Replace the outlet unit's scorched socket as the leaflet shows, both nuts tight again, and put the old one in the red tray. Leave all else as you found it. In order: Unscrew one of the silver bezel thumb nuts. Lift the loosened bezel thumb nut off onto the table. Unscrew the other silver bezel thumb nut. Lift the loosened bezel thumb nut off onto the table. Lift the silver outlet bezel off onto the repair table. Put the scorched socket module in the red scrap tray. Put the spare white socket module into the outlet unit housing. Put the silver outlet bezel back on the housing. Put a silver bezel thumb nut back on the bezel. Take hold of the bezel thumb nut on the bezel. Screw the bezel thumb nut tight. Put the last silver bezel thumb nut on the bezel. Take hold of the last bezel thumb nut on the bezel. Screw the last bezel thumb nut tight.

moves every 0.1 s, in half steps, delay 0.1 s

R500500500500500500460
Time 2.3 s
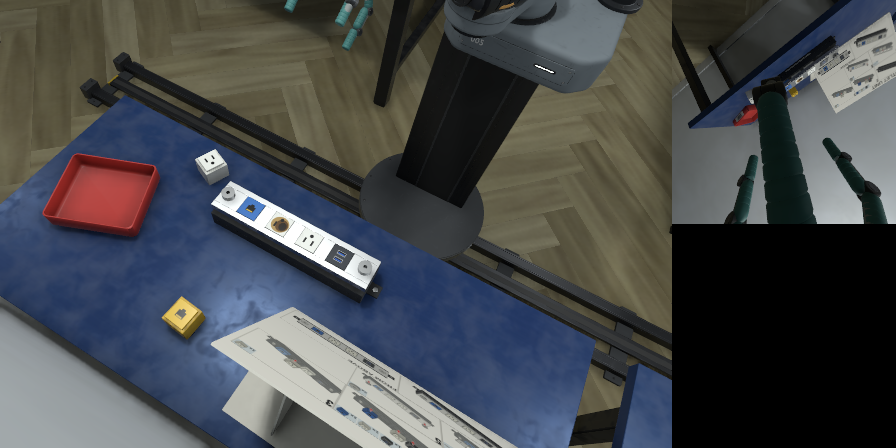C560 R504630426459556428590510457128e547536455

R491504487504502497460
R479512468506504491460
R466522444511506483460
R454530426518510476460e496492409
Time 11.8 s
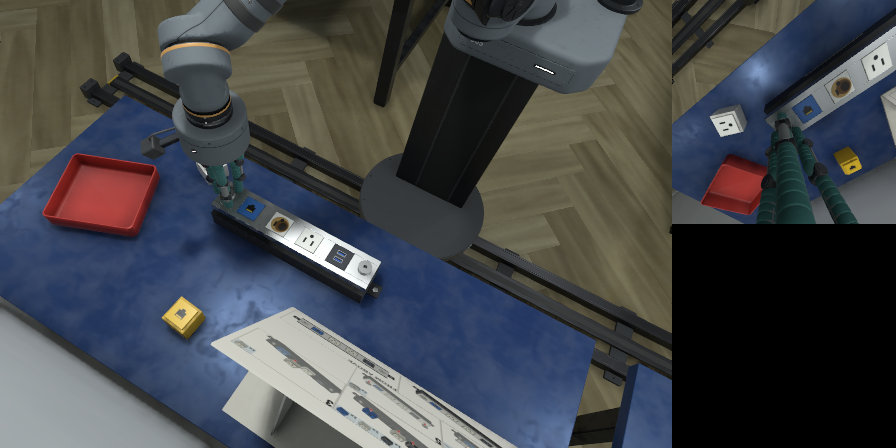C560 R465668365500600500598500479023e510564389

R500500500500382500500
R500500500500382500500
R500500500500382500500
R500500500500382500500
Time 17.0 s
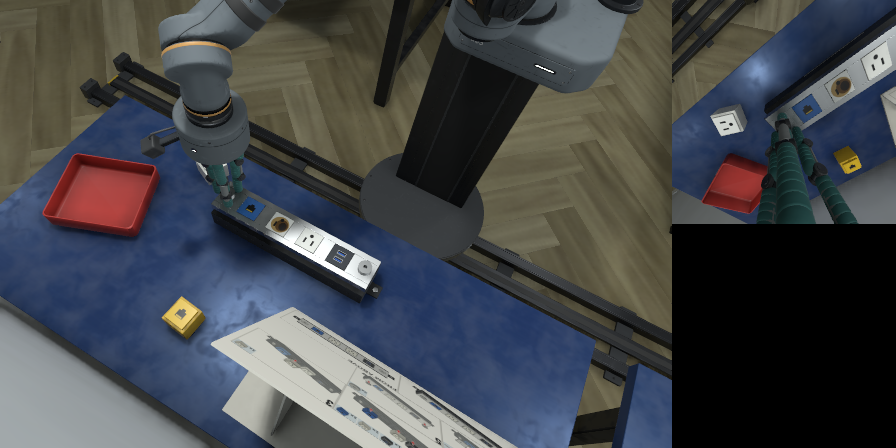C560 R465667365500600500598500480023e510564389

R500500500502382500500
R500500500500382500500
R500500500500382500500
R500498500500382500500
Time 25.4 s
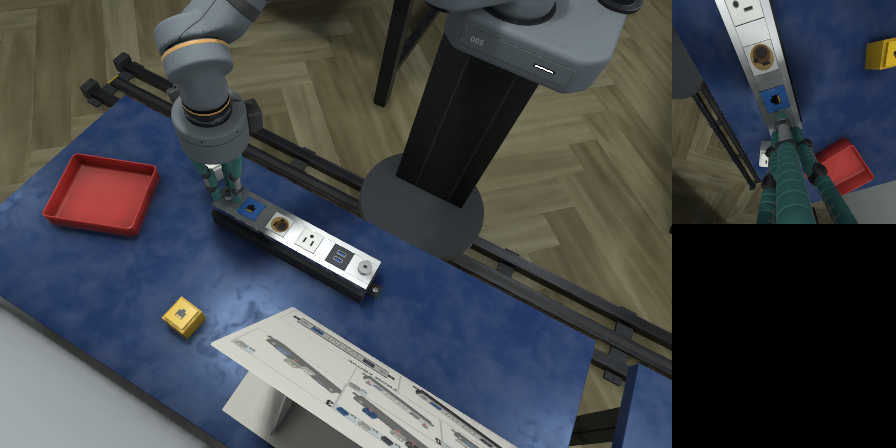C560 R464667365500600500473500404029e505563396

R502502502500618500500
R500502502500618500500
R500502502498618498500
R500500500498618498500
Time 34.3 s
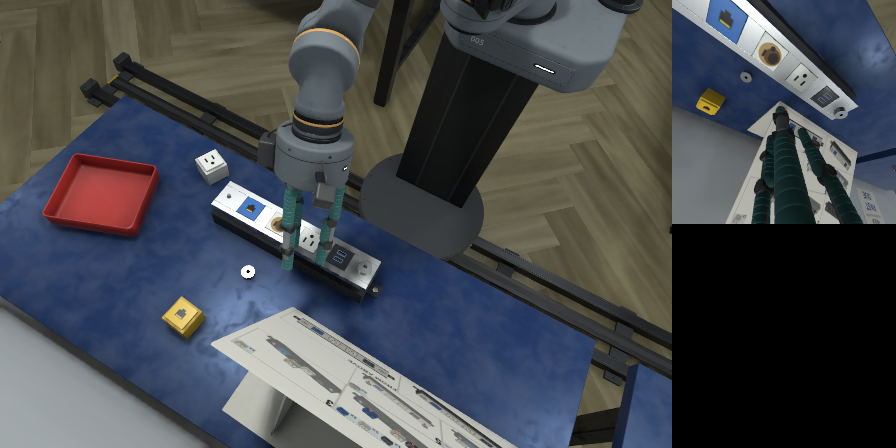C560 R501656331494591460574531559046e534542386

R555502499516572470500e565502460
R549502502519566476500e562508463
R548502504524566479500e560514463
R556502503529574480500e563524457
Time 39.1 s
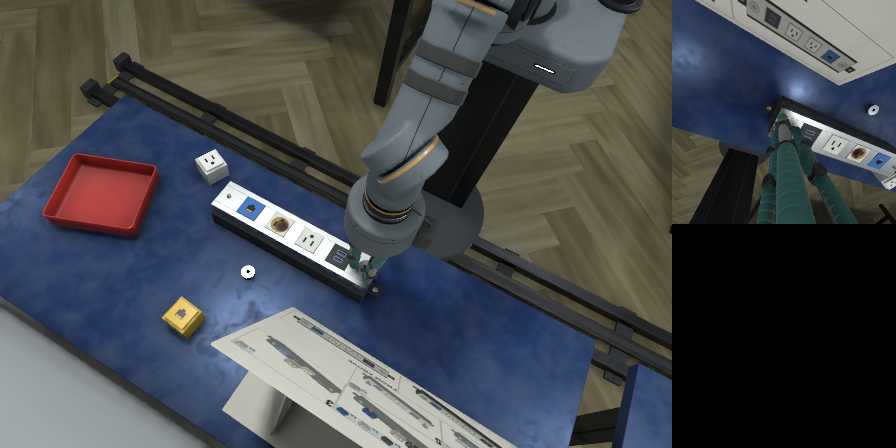C560 R524668332500600500438500422023e543552368

R500500500500382502500
R502500500500382502500
R502500500500382502500
R502500500500390500500
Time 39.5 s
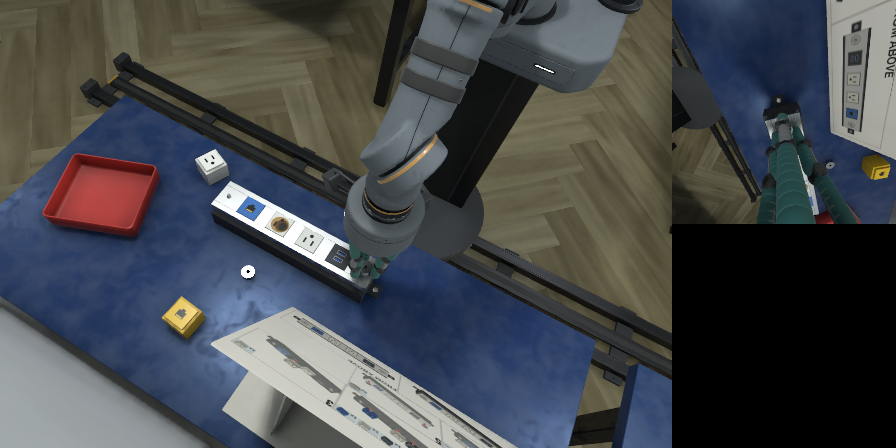C560 R524668332500600500522500402023e542552369

R500500500500432500500
R500500500500476500500
hold
hold
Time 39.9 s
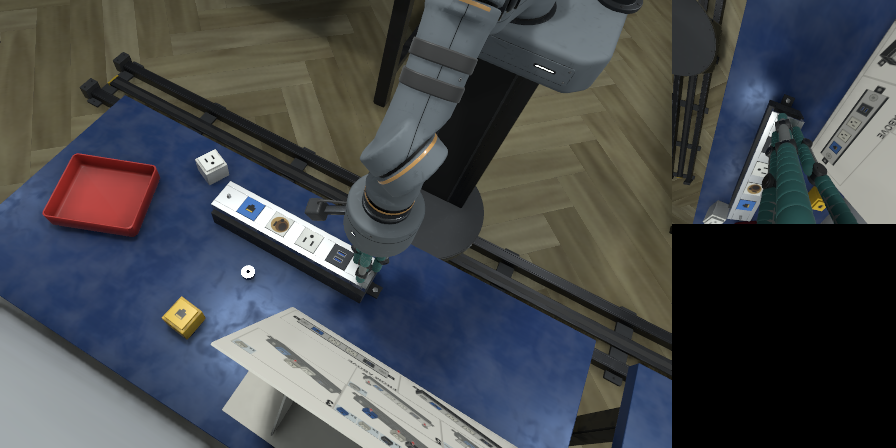C560 R524668332500600500560500420023e541552370

R502500500500550500510
R502500500500600500508
R500500498500618500500
R498500500500618500500
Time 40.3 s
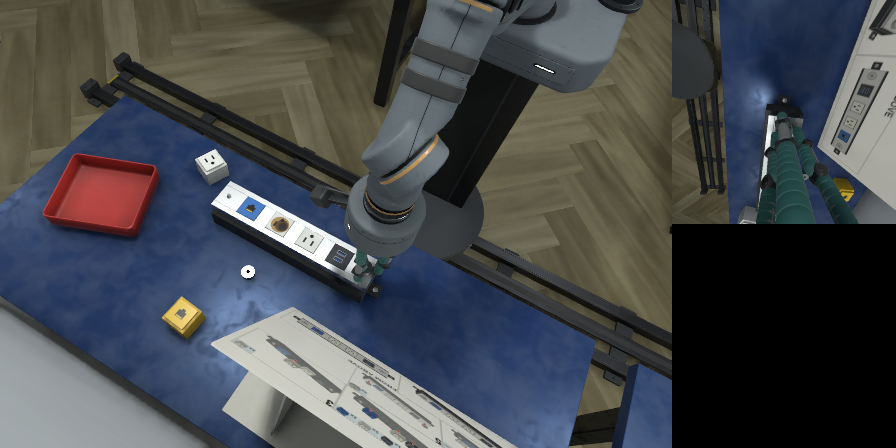C560 R525668332500600500516500401031e542552369

R498500500500618500500
R500500500500618498500
R500500500500618498500
R500500500500618500500
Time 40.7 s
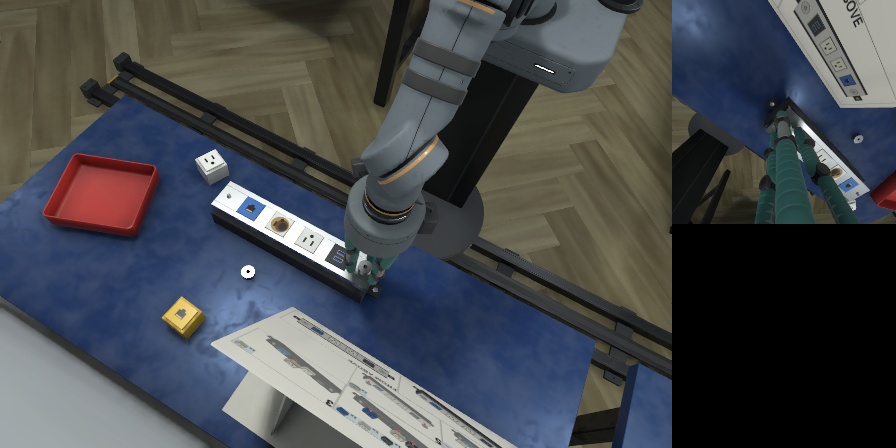C560 R524668332501600500433500426031e543552368

R500500500500618500500
R500500500500618500500
R500500500500618500500
R500500500500618500500
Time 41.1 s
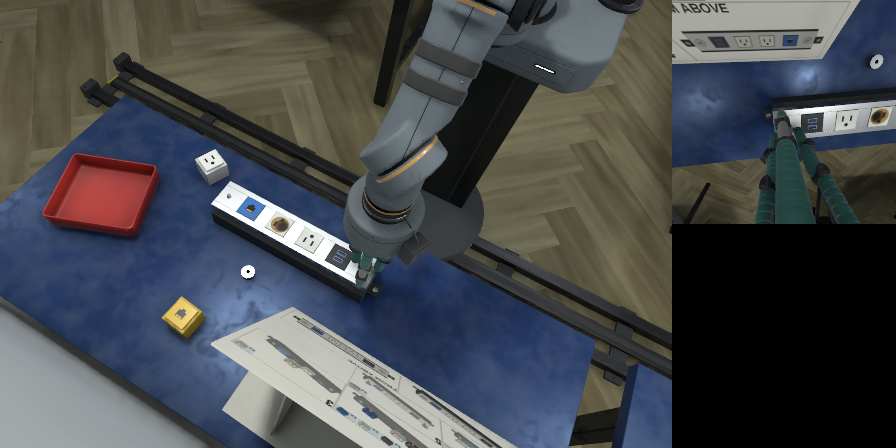C560 R524668332500600500400500506031e545552367

R500500500500618500500
R500500500500618500500
R500500500500618500500
R500500500500616500500
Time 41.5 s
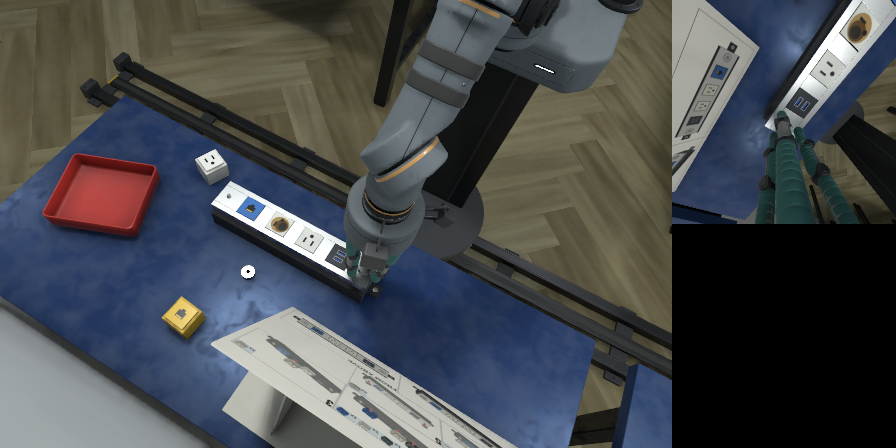C560 R524668332500600500443500582031e546552366

R500500500500616500500
R500500500498618500500
R500500500498618500500
R500500500500618500500
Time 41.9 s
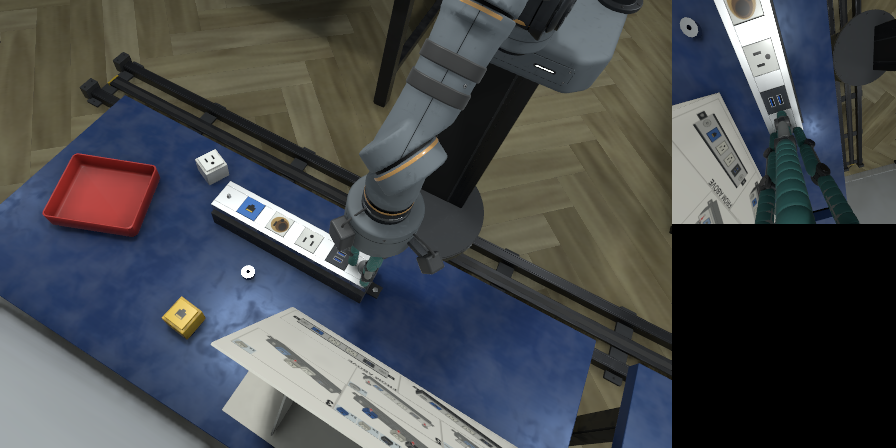C560 R524668332500600500528500596031e548552366

R500500500500618500500
R500500500500618500500
R500500500500616500500
R500500500500600500486
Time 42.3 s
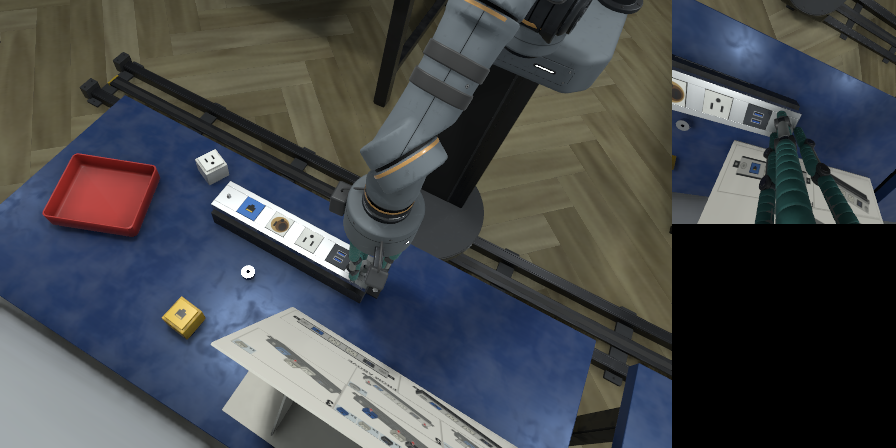C560 R524668332500600500592500538031e551554366

R500500500500518500500
R500500500500430500500
R500500500500390502500
R500500500500382502500
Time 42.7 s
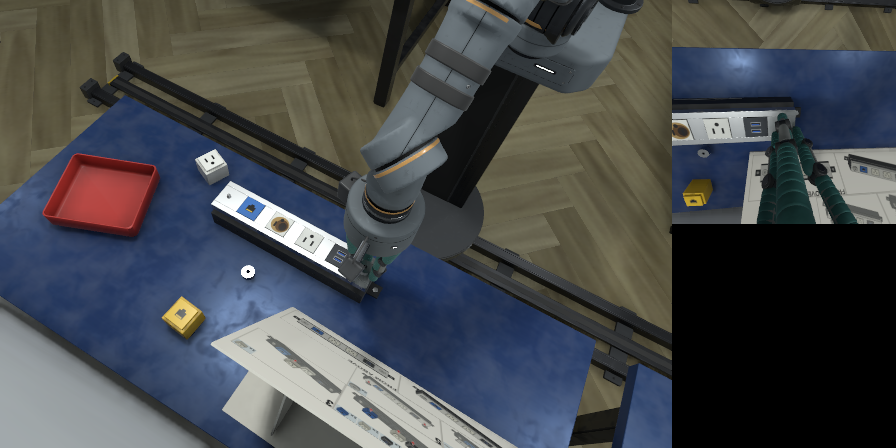C560 R524668332500600500590500544023e550553366

R500500500500380502500
R500500500502382500500
R500500500502382500500
R500500500500382500500
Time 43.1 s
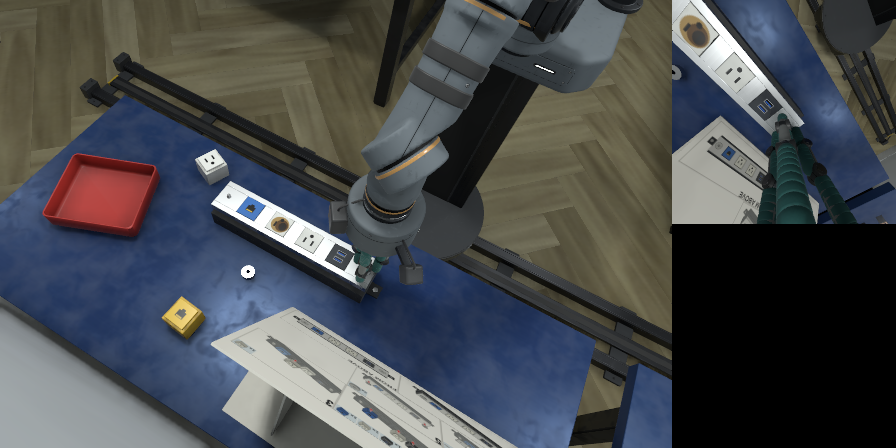C560 R524668332500600500522500598022e548552366

R500500500500382500500
R500500500500382502500
R500500500500382502500
R500500500500382500500
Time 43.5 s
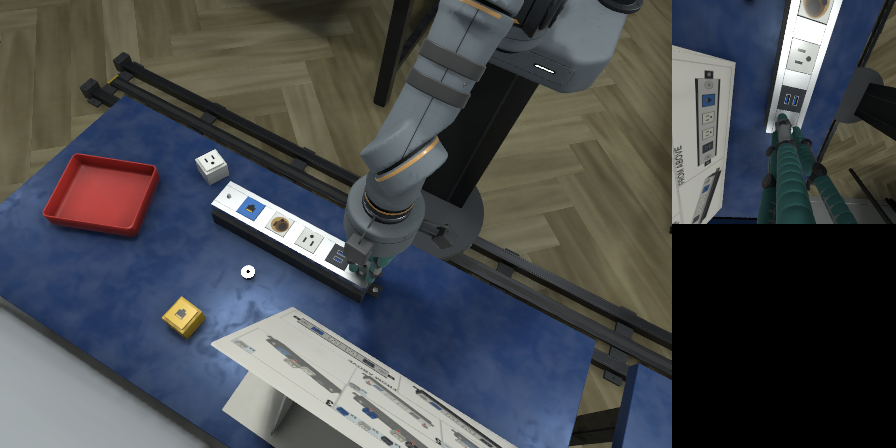C560 R524668332500600500437500578022e546552366

R500500500500382500500
R500500500500382500500
R500500500500382502500
R500500500500382502500
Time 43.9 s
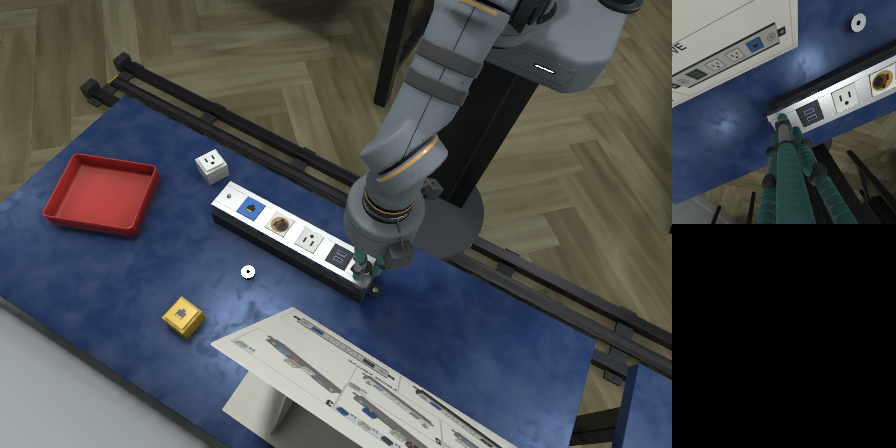C560 R524668332500600500400500499022e544551368

R500500500500384502500
R500500500500384502500
R500500500500382502500
R500500500500382502500
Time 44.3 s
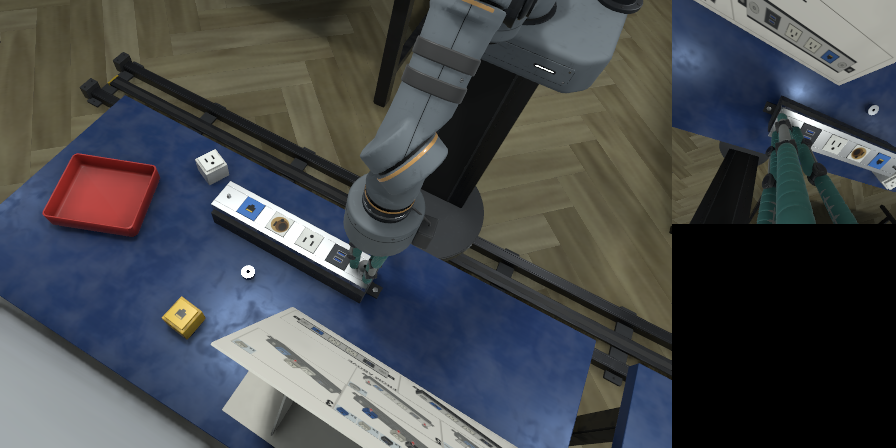C560 R524668332500600500437500422022e542552369

R500500500500382502500
R502500500500382502500
R502500500500382502500
R502500500500390502500
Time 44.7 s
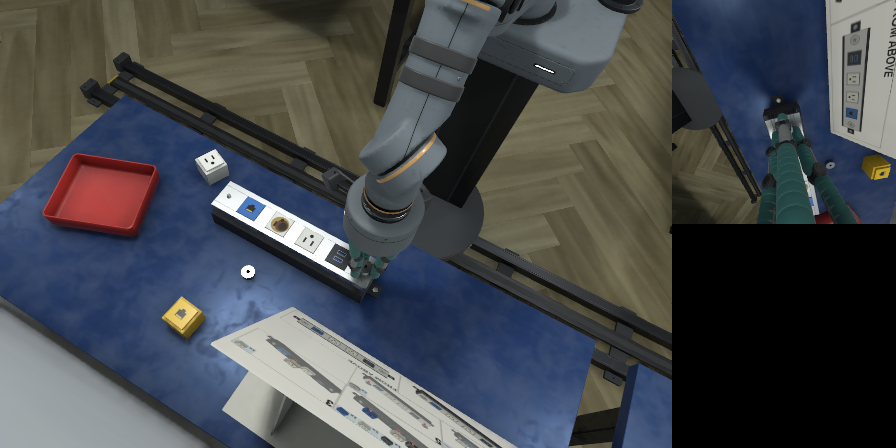C560 R524668332500600500522500402022e541552370

R502500500500432502500
R502500500500476500500
R502500500500496500500
hold
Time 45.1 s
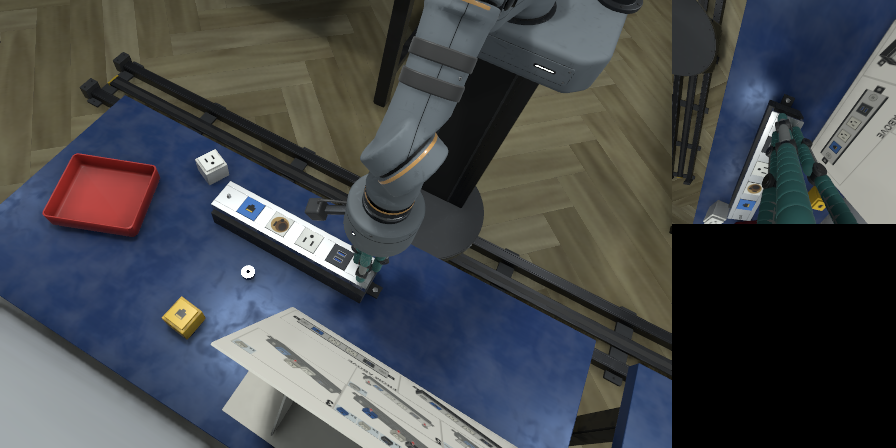C560 R524668332500600500560500420022e541553370

R502500500500508500510
R502500500500550500509
R500498500500596500500
R498498498500616500500e509494492
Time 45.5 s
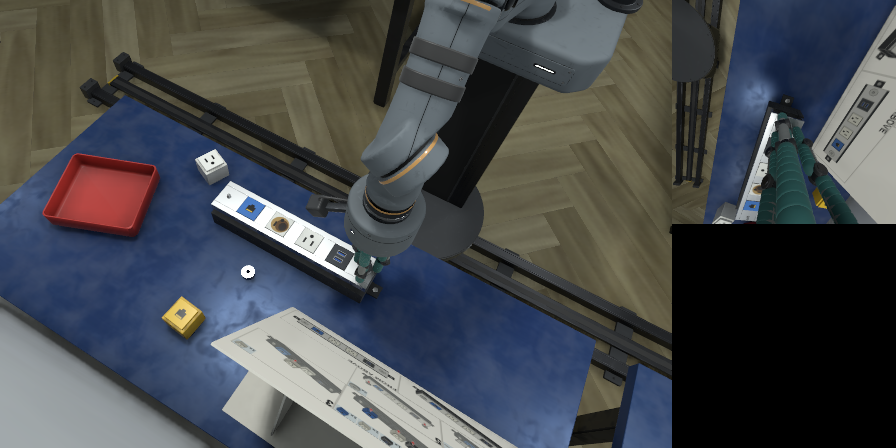C560 R525668332500600500538500407031e541552370

R500500500500618500500
R500502500500618500500
R498500500500618500500
R498500500500618500500
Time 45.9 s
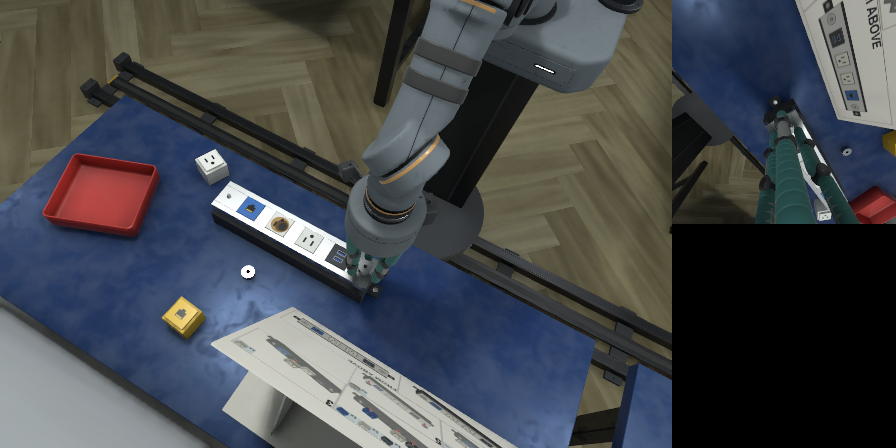C560 R524668332500600500451500413031e543552368

R500500500500618500500
R502500500498618500500
R500500500498618500500
R500500500500618498500
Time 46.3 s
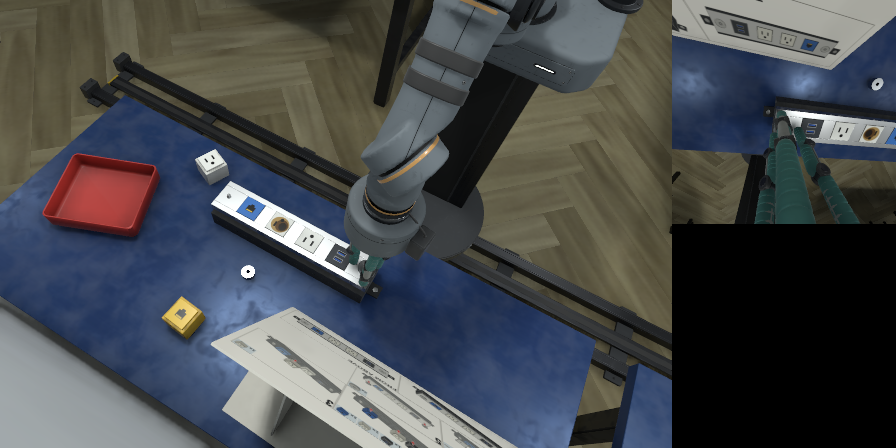C560 R524668331500600500404500473031e544551367

R500500500500616498500
R500500500500616500500
R500500500500618500500
R500500500500618500500
